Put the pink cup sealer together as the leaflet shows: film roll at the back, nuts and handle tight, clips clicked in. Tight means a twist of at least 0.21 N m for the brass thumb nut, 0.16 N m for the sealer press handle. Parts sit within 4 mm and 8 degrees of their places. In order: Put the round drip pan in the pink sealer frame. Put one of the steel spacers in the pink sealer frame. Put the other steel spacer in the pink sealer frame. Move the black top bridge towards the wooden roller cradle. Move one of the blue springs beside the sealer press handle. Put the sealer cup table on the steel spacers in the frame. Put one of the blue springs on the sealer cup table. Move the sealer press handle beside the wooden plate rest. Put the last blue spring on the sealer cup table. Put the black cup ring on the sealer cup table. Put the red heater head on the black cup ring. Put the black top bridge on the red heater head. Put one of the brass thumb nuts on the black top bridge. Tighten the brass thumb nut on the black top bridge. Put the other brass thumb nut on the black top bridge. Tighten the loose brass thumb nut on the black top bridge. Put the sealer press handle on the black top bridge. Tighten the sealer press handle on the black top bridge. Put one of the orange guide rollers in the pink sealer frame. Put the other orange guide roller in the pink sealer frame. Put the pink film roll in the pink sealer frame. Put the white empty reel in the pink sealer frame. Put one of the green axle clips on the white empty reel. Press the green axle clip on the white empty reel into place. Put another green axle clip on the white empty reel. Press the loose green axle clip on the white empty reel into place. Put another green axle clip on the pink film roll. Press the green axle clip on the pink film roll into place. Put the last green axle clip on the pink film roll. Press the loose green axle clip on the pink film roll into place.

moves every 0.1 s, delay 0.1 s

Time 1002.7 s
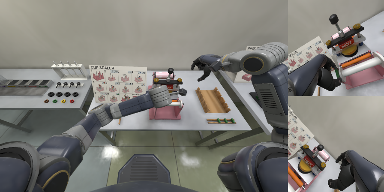C552 R567580349493597524475475593039t515510624i515583625m506544574r490540566l479539560e620583266 L519618331510599502513501401015t515473624i515431625m507456564r490459557l479459552e449605302 E500552

L499499499502506500500t501490498m500499499r500499499l500499499
L499499498501506500500
L499499498501506500500
L499499499502506500500r500498499
L499499499501504500500
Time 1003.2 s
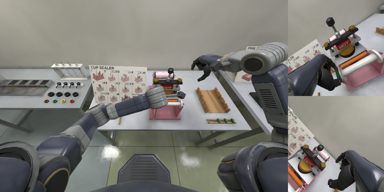C552 R567580349493597524475475593039t515510624i515583625m506544574r490540566l479539560e620583265 L519618331510599504501504400015t515473624i515431625m507455563r490458556l478458551e445605302 E500552

hold
hold
L499499499500502500500t500493498i501508498
L499499499500505500500t500497500i500503500
Lt500501500i500499500
